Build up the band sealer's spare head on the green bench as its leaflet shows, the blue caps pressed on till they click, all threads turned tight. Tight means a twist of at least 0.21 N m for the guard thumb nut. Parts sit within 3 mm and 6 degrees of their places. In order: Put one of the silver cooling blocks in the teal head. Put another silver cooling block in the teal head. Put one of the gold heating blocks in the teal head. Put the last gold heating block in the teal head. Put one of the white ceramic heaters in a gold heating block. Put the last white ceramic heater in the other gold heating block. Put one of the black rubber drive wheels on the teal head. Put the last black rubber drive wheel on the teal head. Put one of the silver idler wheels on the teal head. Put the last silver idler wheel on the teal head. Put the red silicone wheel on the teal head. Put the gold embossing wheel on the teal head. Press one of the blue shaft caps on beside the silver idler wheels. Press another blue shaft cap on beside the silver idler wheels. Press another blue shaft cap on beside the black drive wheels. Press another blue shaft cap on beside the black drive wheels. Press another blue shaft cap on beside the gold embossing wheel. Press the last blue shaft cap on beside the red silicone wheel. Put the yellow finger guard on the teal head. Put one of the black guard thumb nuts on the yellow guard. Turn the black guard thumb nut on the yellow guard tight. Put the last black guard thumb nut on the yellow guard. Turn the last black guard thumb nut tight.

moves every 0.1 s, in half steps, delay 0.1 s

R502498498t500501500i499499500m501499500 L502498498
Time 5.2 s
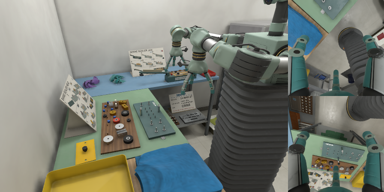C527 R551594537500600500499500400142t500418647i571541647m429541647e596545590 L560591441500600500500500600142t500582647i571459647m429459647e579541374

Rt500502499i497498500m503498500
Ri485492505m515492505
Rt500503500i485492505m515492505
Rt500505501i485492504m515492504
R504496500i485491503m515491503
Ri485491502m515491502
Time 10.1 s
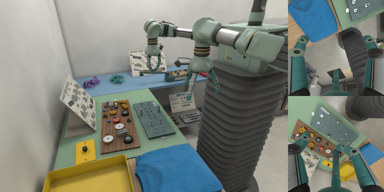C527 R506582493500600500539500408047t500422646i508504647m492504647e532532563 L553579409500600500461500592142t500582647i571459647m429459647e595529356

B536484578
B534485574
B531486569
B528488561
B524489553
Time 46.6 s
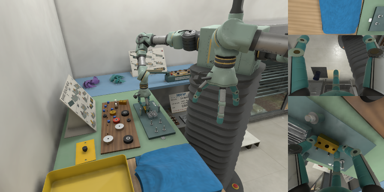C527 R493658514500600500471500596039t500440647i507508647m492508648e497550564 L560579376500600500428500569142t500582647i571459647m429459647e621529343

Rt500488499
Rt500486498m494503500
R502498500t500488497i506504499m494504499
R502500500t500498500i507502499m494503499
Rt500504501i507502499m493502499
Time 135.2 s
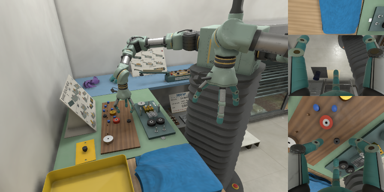C527 R461641475500600500588500548075t500455646i540523647m461523647e481551536 L560579376500600500428500569142t500582647i571459647m429459647e621529343

R423508334498512502500
R427516342498512502500
R434528356498512502500
R450544387498512502500
R466558422498510502500
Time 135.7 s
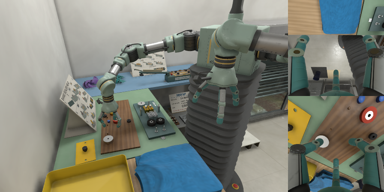C527 R445644443501600500592499540075t500455646i540523647m461523647e477558501 L559579376500600500428500569142t500582647i571459647m429459647e621529343

R482558459
R493548482500504502500
R500532498
R502518500
R502510502
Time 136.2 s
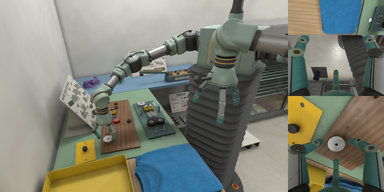C527 R440654432501600500593500536075t500455646i540523647m461523647e482567484 L560579376500600500428500569142t500582647i571459647m429459647e621529343

R504506502
hold
R504500502
hold
hold
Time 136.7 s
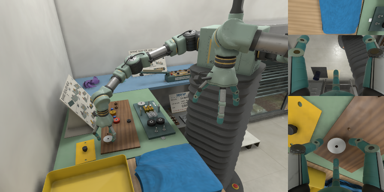C527 R440657433500600500593500535075t500455646i540523647m461523647e482568483 L560579376500600500428500569142t500582647i571459647m429459647e621529343

hold
hold
hold
R506496504
R506494504
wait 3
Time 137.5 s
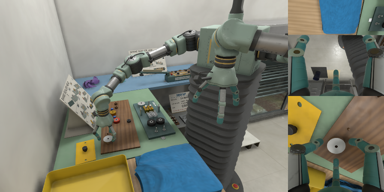C527 R440656433500600500593500535075t500455646i540523647m461523647e482568483 L560579376500600500428500569142t500582647i571459647m429459647e621529343

R504510504t500504500i496498500m504498500
R506522504t500505500m504497500
R506528504i496497500m504497500
R506526502t500505500i495497500m504497500
Rt500504500i495497500m505498500
Rt500504500m505498500
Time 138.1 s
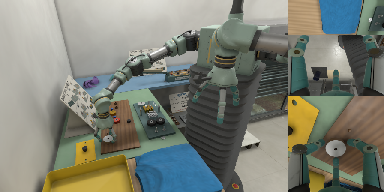C527 R441660433500600500593500536065t500460646i536520647m465520647e483571481 L560579376500600500428500569142t500582647i571459647m429459647e621529343

R504500502t500504500i495497500m505498500
Rt500504500i495497500m505497500
Rt500504500i495497500m504497500
Rt500504500i495497500m504497500
Rt500504501i499500500m500500499
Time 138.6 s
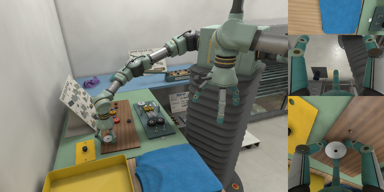C527 R441662433500600500593500535052t500465646i529517647m471517647e484572481 L560579376500600500428500569142t500582647i571459647m429459647e621529343

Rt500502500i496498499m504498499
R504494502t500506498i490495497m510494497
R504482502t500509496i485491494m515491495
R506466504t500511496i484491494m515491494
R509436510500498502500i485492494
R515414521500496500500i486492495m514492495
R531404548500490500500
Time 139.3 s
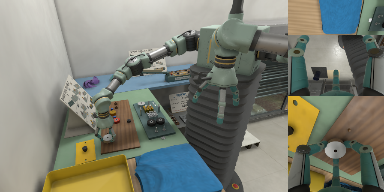C527 R441658433500600500593500536047t500467646i527516647m473516646e482569483 L560579376500600500428500569142t500582647i571459647m429459647e621529343

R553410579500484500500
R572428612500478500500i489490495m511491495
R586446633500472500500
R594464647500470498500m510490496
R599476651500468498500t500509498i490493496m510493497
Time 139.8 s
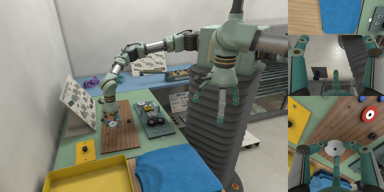C527 R450643448499600500589501546037t500471645i522513645m479513644e476556509 L560579376500600500428500569142t500582647i571459647m429459647e621529343

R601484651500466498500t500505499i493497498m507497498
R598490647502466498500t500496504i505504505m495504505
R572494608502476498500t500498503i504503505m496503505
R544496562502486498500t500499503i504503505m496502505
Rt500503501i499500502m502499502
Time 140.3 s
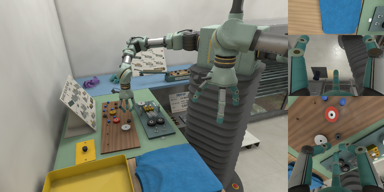C527 R466640475499600499578501563021t500478645i514508644m485509644e483551540 L560579376500600500428500569142t500582647i571459647m429459647e621529343

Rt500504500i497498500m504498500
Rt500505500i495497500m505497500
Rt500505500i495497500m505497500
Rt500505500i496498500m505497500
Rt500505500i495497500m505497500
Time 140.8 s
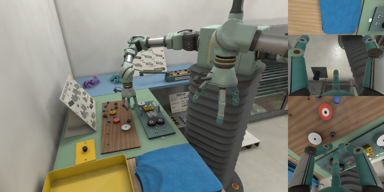C527 R470640480500600500575500566016t500482647i513507647m487508647e484551543 L559579376500600500428500569142t500582647i571459647m429459647e621529343

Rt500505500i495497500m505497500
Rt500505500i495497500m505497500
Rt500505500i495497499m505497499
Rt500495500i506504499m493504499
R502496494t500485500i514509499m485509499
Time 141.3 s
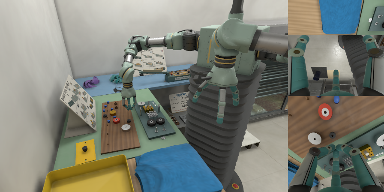C527 R470640480500600500575500566002t500489647i508504647m493504647e484551543 L560579376500600500428500569142t500582647i571459647m429459647e621529343

R497500482500502500500t500477500i519511500m482511499 L504498500
R492512456500510500500t500475500i525514500m475515500
R484528433500526500500t500477500i522513501m478513501
R477544411500554500500i516509500m483509500
R475556405500582500500m491505500
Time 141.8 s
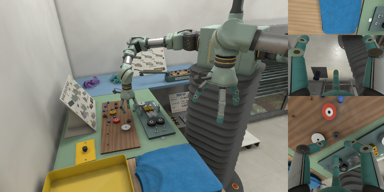C527 R468641475500600500578500562057t500462647i531518647m469518647e481552537 L560578376500600500428500569142t500582647i571459647m429459647e621529343

R477560413500600502500
R484556433500602502500
R492544458500584502500
R497532478498560502500
R502520492
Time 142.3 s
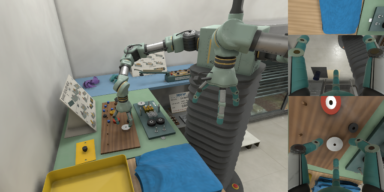C527 R464652460500600500599500513076t500454647i540523647m460523647e479562521 L559579375500600500428500569142t500582647i571459647m429459647e621529343

R502514498
R502508498
R502506500500502500500
hold
hold
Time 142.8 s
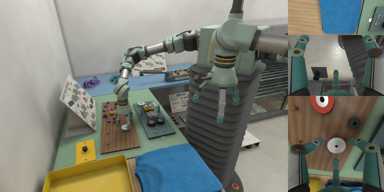C527 R463656458500600500600500493076t500454647i540523647m460523647e479565519 L560579376500600500428500569142t500582647i571459647m429459647e621529343

hold
R504510502t500502500i498499500m501499500
R506520504t500505500i496498500m504497500
R506526502t500505500
R504524502t500505500i496498500m504498500
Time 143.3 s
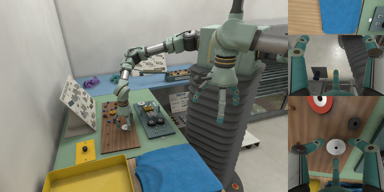C527 R464659458500600500600500493071t500457647i538522647m462522647e479566519 L560579376500600500428500569142t500582647i571459647m429459647e621529343

Rt500505500i496498500m505498500
Rt500505500i496497500m505498500
R502500500t500506500i496497500m505497500
Rt500506500i495497500m505497500
Rt500506500i495498500m505497500
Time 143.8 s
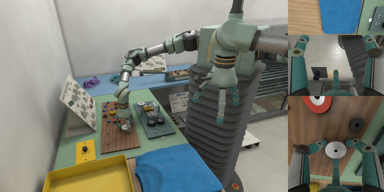C527 R464662458500600500600500493057t500464647i533518647m468518647e480568518 L560579376500600500428500569142t500582647i571459647m429459647e621529343

Rt500506500i495498500m505497500
Rt500501500i495498500m505497500
Rt500504498i495497498m505497498
Rt500509497i490494496m510494496
Rt500513495i486491494m514492494
Rt500512496
hold
